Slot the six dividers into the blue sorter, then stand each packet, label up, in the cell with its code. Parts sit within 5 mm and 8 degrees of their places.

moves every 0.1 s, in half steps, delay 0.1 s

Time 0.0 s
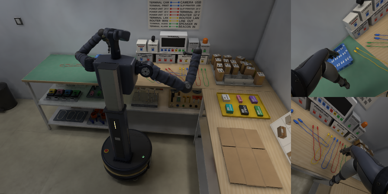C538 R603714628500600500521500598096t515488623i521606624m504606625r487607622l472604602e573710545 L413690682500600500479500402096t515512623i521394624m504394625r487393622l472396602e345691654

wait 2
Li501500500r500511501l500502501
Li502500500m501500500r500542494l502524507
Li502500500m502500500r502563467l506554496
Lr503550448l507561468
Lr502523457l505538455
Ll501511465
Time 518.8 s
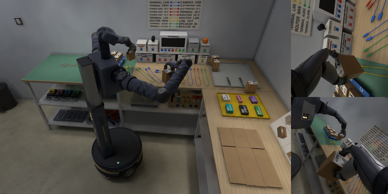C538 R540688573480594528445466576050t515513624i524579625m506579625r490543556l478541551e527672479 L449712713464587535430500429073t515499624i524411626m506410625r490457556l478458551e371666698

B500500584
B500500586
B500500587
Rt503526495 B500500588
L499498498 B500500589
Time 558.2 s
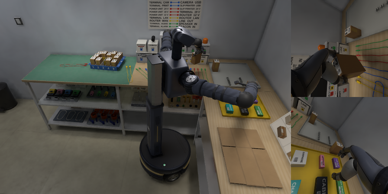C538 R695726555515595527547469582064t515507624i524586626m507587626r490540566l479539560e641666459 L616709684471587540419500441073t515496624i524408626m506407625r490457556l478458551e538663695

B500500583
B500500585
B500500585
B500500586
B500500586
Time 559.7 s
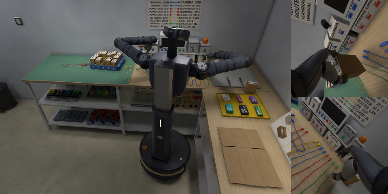C538 R641725673489595529468469590064t515507624i524586626m507587626r490540566l479539560e680666567 L492709697451587504492500400073t515496624i524408625m506408625r490457556l478458551e434663646

R502500499 B500500540
L503500501 B500500532
R503500498 B500500525
B500500518
R503500498 L504498500501502502500 B500500511
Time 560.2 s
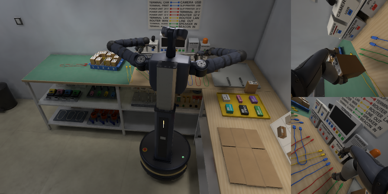C538 R626726684486595528457469585064t515507624i524586626m507587626r490540566l479539560e678666583 L474709689451587498505500400073t515496624i524408625m506408625r490457556l478458551e425662634

hold
hold
hold
R511500503500496496500 L485498507500502500500
R522500505498490492500 L466498514
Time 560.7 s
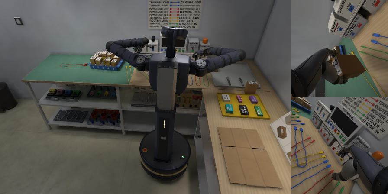C538 R625726685485595527456469584064t515507624i524586626m507587626r490540566l479539560e677666584 L473709689450586498505501400073t515496624i524408625m506408625r490457556l478458551e424663633

R536498509497484488500 L438498526500504500500
R547498511499478482500 L419498536500508500500
R556498515499474479500 L405500539500508500500
R560498515498472478500 L399498542502508499500
R562498516500472477500 L396498545502510499500
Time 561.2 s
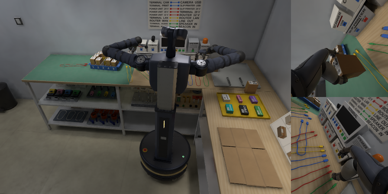C538 R637725688495597524438478575064t515507624i524586626m507587626r490540566l479539560e677671585 L454709697450587500500500400073t515496624i524408625m506408625r490457556l478458551e415671620

R562498516500472477500e492500521 L396498545500510500500
R563498515503472477500e491496524 L398498544500508500500
R563496515503470477500e491502527 L398498544502508499500
R562498514504470476500e491508524 L398498544502510499500
R562500514505472478500e490506522 L399498542500510500500
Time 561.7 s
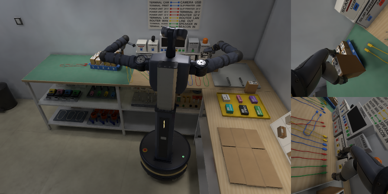C538 R654725692508596526417492555064t515507624i524586626m507587626r490540566l479539560e675672592 L426709709451587504492500400073t515496624i524408625m506408625r490457556l478458551e411675612

R564500513507474477500e491504520 L400498544500508500500
R564500513508472479500e489504521 L399498545501508502500
R564500513510472478500e490506525 L399500545501510502500
R564500513511472479500e488504526 L400500544502510499500
R561500512511474479500 L404502542502508499500
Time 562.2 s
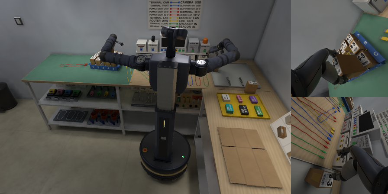C538 R671724696519591537406507532064t515507624i524586626m507587626r490540566l479539560e672673598 L399708721452587508483500401073t515496624i524408625m506408625r490457556l478458551e413673616

R557500512510476482500 L412502540500508500500
R543500509508482486500 L435500532500506500500
R529500506505488490500 L460500522503504501500
R514500501 L481498511
R506498499502498499500
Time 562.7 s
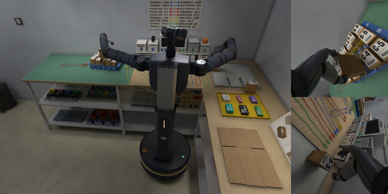C538 R683724699523585547403517517064t515507624i524586626m507587626r490540566l479539560e670675603 L380709729452587511479500402073t515496624i524408625m506408625r490457556l478458551e417671625

hold
hold
hold
R502516499
R501532497500498500500
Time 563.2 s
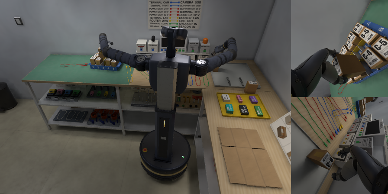C538 R683724699523585547403517516064t515507624i524586626m507587626r490540566l479539560e670675603 L380709729452587511478501402073t515496624i524408625m506408625r490457556l478458551e417671625

R501554495500496500500
R502566496
R501564497500498500500
R499552498
R499534498
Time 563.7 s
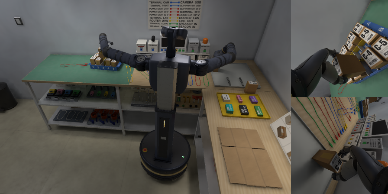C538 R683739698522585547402517514064t515507624i524586626m507587626r490540566l479539560e669683603 L380709729452587511478501402073t515496624i524408625m506408625r490457556l478458551e417671625

R499518498
R500506500
R500502500
hold
hold
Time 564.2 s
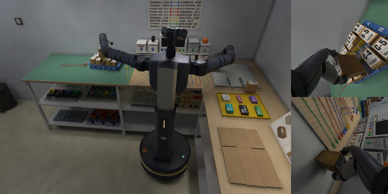C538 R683743698522585548402517514064t515507624i524586626m507587626r490540566l479539560e669684604 L380709729452587511478501402073t515496624i524408625m506408625r490457556l478458551e417671625

Rt500504500i500497500m500496500
Rt500505500i500496500m500495500
Ri500496500m500495500
Rt500504500i500496500m500495500
Rt500504500i500500499m500495500
Rt500504500i500501500m500495500
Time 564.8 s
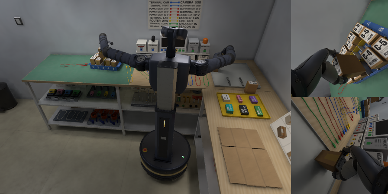C538 R683743698522585548402517514053t515512625i524582626m506580626r490540566l479539560e669684604 L380709729452587511478501402073t515496624i524408625m506408625r490457556l478458551e417671625

Ri500497500m500498499
Rt500513498i499492500m500493498r500500497l500500498
Rt501522496i499488499m500489497
Rt501524496i499488499m499488497r500500497l501500497
Rt502525495i499486498m499486496r500500497l501501497
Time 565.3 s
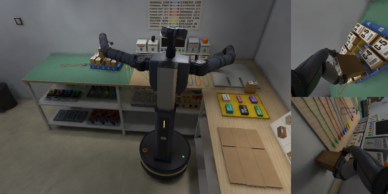C538 R683743698522585548402517514049t515515624i523581626m507579625r490540564l479539558e669684604 L380709729452587511478501402073t515496624i524408625m506408625r490457556l478458551e417671625

Rr500500497
Rr500500497l500500498
R500498500r500500497l500500498 L500502500
R500496500 L500506500
R500488500t501525495m500487497r500501497l500501498e501484502 L500508500
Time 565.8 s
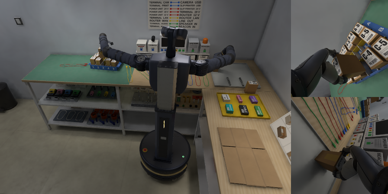C538 R683743698522585547402517514048t515515624i523580625m506578625r491540559l479540554e669684604 L380710729452587511478501402073t515496624i524408625m506408625r490457556l478458551e417671625

R499478498e504482500 L499508498
R495460496 Le500494500
R489444490r499501499l500501499
R475430482 L502496499
R462426472
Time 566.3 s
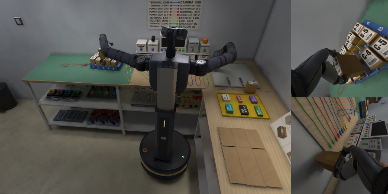C538 R681732697522585548402517514048t515515624i524580625m506578625r490541557l478541552e672678599 L380711729452587511478501402073t515496624i524408625m506408625r490457556l478458551e417670625

R446424465r500501499l500501499
R439426462
R439430462e516466453
R446436465
R459450471
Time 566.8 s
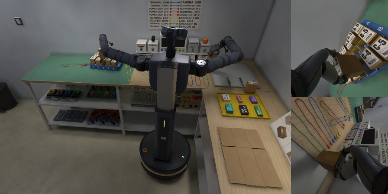C538 R666713687522585548403518514048t515515624i524580625m506578625r490542556l478542551e677669586 L380711729452587511478501402073t515496624i524408625m506408625r490457556l478458551e417670625

R472468482
R488484491
hold
hold
hold
L499504498500502500500
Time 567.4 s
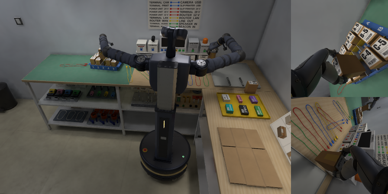C538 R662709685522585548402517514048t515515624i524580625m506578625r490542556l478542551e678668584 L380711729452587511478501402073t515496624i524408625m506408625r490457556l478458551e417670625

L501514497
L500530496499500503500
L500546496499500503500
L499556498
L500558500
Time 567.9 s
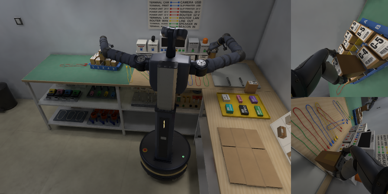C538 R662709685522585548402517514048t515515624i524580625m506578625r490542556l478542551e678668584 L380719729451587511478500403073t515496624i524408625m506408625r490457556l478458551e417673624

L500550500
L500538500
L501526502
L502520503
L501518502
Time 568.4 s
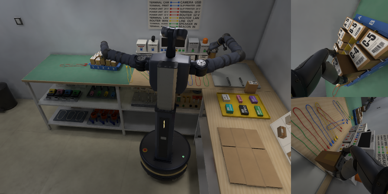C538 R662709685522585548402517514048t515515624i524580625m506578625r490542556l478542551e678668584 L380730729451587511478500403073t515496624i524408625m506408625r490457556l478458551e417675626

L500516500
L500512500
R499498498 L500508500
hold
hold
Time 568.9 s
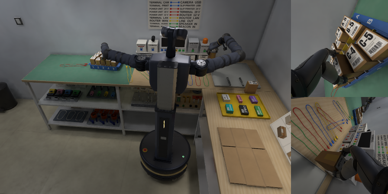C538 R662709685522585548402517514048t515515624i524580625m506578625r490542556l478542551e678668584 L380733730451587511478500403073t515496624i524408625m506408625r490457556l478458551e418676626

hold
L501506497
L501514497
L499526498
L500534500
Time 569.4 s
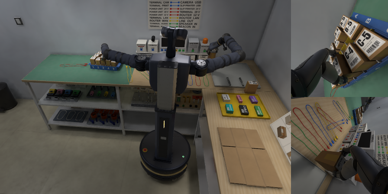C538 R662709685522585548402517514048t515515624i524580625m506578625r490542556l478542551e678668584 L380736729451587511478500403073t515496624i524408625m506408625r490457556l478458551e418677626

L500534500
L500526500
L499516498
L501508497
hold
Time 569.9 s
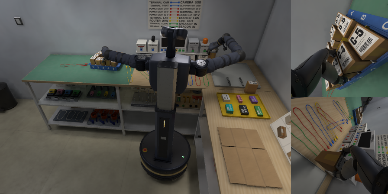C538 R662709685522585548402517514048t515515624i524580625m506578625r490542556l478542551e678668584 L380743729451587511478500403073t515496624i524408625m506408625r490457556l478458551e419679628

L499502498
hold
L500500500
Lt500482500i499510501m500510500
Lt500494500i500503500m500503500
Lt500501500i500499500m500499500
Lt500502500i500498500m500498500
Lt500502500i500497500m500497500
Lt500503500i500496500m500496500
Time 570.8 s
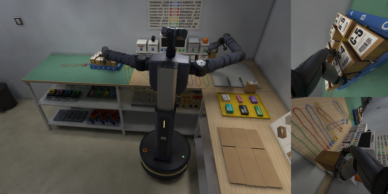C538 R662709685522585548402517514048t515515624i524580625m506578625r490542556l478542551e678668584 L380743729451587511478500403079t515499624i524405625m506405626r490457556l478458551e419679628

Lt500505500i500496500m500496500r500502503l501502503
Lm500499500r500503504l500501503
R498498497 Lt500502500r500501505l501502506
R490498487 L499492498r500501503l500501504
R481498476e504500488 L501480497e497488495
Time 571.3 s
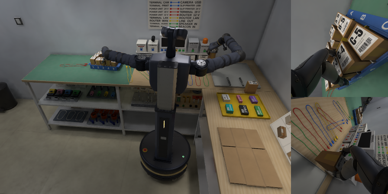C538 R662709684522585548402517514048t515515624i524580625m506578625r490542556l478542551e678668583 L380742729451587511478500403087t515504624i524401625m506402626r490459561l478460556e419679628

R466498455e510500459 L503458498i500501500r500500502l500500502e491482489
R454498439 L511442498i500502500r500500502e492482486
R447496432 L534444494500500496500r500500502l501500502
R448498433 L557456489499500494500r500500502
R459498448 L581472486498500492500r500500502
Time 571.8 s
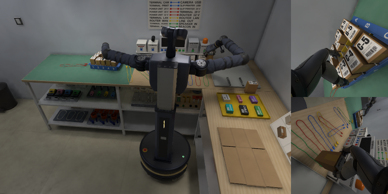C538 R650708669522585548403517514048t515515624i524580625m506578625r490542556l478542551e681669570 L387730728453588511477500403086t515504624i524403625m506403626r490460564l479461559e416675623

R473500467 L596488484498498489500r500500502
R486500485 L603494484497498488500
L605494483497498488500
L605494483496498486500
L603496481497498488500
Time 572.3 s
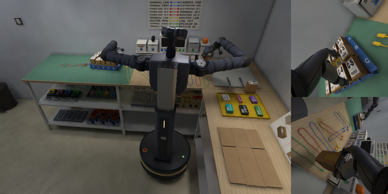C538 R646709665522585548402517514048t515515624i524580625m506578625r490542556l478542551e681670567 L414728724463592509479501402086t515504624i524403625m506403626r490460566l479460559e414675618

L605496480495498489500
L606494482495500489500e506490510
L605494483497500488500e509484515
L603494481497498488500
L603494481497498488500
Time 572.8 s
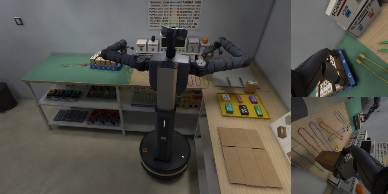C538 R646709665522585548402517514048t515515624i524580625m506578625r490542556l478542551e681670567 L443727719472596506481500402086t515504624i524403625m506403626r490460566l479460559e415673621

L605496483497498488500
L605496483497498488500
L603496481497500488500
L603494481497500488500
L603494481497498488500e529478541
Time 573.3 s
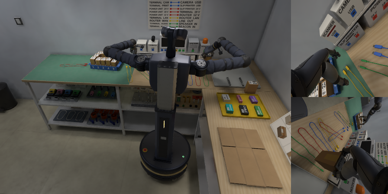C538 R646709665522585548402517514048t515515624i524580625m506578625r490542556l478542551e681670567 L471726714483598504482500402086t515504624i524403625m506403626r490460566l479460559e420670629

L603494481497498488500
L605494483497498488500
L603496481497500488500
L602494483497500488500
L599496482497498488500e546484545
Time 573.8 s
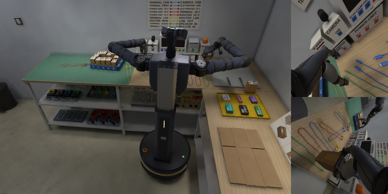C538 R646709665522585548402517514048t515515624i524580625m506578625r490542556l478542551e681670567 L499724709493600501483500401086t515504624i524403625m506403626r490460566l479460559e430666641

L593496483498498489500e547484542
L570496488499500491500e538490531
L546498491499500494500
L520498495
hold
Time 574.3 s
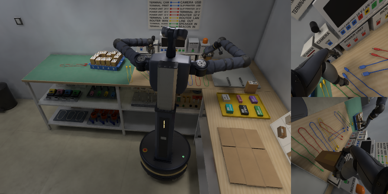C538 R646709665522585548402517514048t515515624i524580625m506578625r490542556l478542551e681670567 L515724707500600500484500401086t515504624i524403625m506403626r490460566l479460559e438663648

hold
L500500500
R502498499 L503500501
B500500497
B500500491
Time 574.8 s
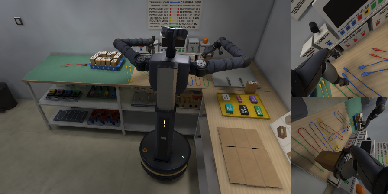C538 R647709665522585548402517514048t515515624i524580625m506578625r490542556l478542551e681670566 L516724707500600500484500401086t515504624i524403625m506403626r490460566l479460559e439663649

B500500483
B500500475
R502500496 B500500468
L502498499 B500500462
R501498497 L502498499 B500500456
